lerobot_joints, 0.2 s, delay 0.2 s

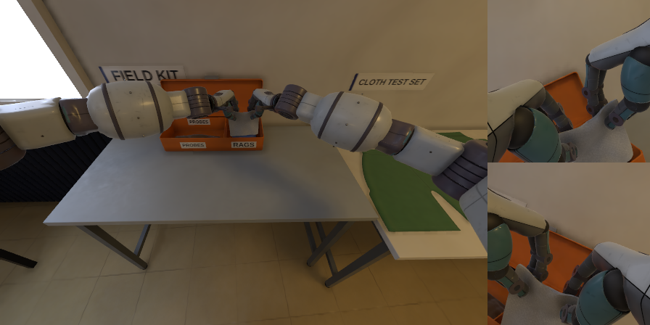R joints 95 40 -77 97 33 -43 64, 888 -38 1052, 36 31 -88, 88 19 43, 0, tips 22 50 152, 31 70 153, 6 70 154. L joints 109 41 -96 98 30 -39 81, 884 43 1049, 36 -29 -89, -89 17 -42, 1, tips 22 -49 152, 29 -71 153, 5 -70 154. Torso joints 481. Base. Head 0 45. Camera 197 0 1447, 71 0 -71, 0 -100 0
{"right_j1.pos": 95.0, "right_j2.pos": 39.9, "right_j3.pos": -76.6, "right_j4.pos": 97.3, "right_j5.pos": 32.5, "right_j6.pos": -42.9, "right_j7.pos": 64.2, "right_grip.pos": 0, "right_thumb_x.pos": 22.0, "right_thumb_y.pos": 49.6, "right_thumb_z.pos": 151.6, "right_index_x.pos": 30.6, "right_index_y.pos": 69.8, "right_index_z.pos": 153.3, "right_middle_x.pos": 6.0, "right_middle_y.pos": 70.1, "right_middle_z.pos": 153.5, "left_j1.pos": 109.2, "left_j2.pos": 40.8, "left_j3.pos": -96.4, "left_j4.pos": 98.2, "left_j5.pos": 29.8, "left_j6.pos": -38.8, "left_j7.pos": 80.5, "left_grip.pos": 1, "left_thumb_x.pos": 21.5, "left_thumb_y.pos": -48.9, "left_thumb_z.pos": 151.8, "left_index_x.pos": 29.2, "left_index_y.pos": -70.9, "left_index_z.pos": 153.4, "left_middle_x.pos": 5.2, "left_middle_y.pos": -69.7, "left_middle_z.pos": 153.6, "t1.pos": 481.3, "forward.pos": 0.0, "left.pos": 0.0, "turn_left.pos": 0.0, "pan.pos": 0.1, "tilt.pos": 45.1}

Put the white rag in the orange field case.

{"right_j1.pos": 96.7, "right_j2.pos": 34.9, "right_j3.pos": -77.9, "right_j4.pos": 85.3, "right_j5.pos": 35.3, "right_j6.pos": -36.8, "right_j7.pos": 59.4, "right_grip.pos": 0, "right_thumb_x.pos": 23.8, "right_thumb_y.pos": 67.0, "right_thumb_z.pos": 145.0, "right_index_x.pos": 29.7, "right_index_y.pos": 58.1, "right_index_z.pos": 148.6, "right_middle_x.pos": 6.3, "right_middle_y.pos": 64.7, "right_middle_z.pos": 151.2, "left_j1.pos": 109.3, "left_j2.pos": 35.7, "left_j3.pos": -97.5, "left_j4.pos": 86.2, "left_j5.pos": 32.1, "left_j6.pos": -32.1, "left_j7.pos": 77.3, "left_grip.pos": 0, "left_thumb_x.pos": 23.9, "left_thumb_y.pos": -67.4, "left_thumb_z.pos": 144.6, "left_index_x.pos": 29.2, "left_index_y.pos": -59.1, "left_index_z.pos": 149.0, "left_middle_x.pos": 5.8, "left_middle_y.pos": -63.4, "left_middle_z.pos": 150.7, "t1.pos": 482.3, "forward.pos": 0.0, "left.pos": 0.2, "turn_left.pos": 0.0, "pan.pos": 0.1, "tilt.pos": 45.0}
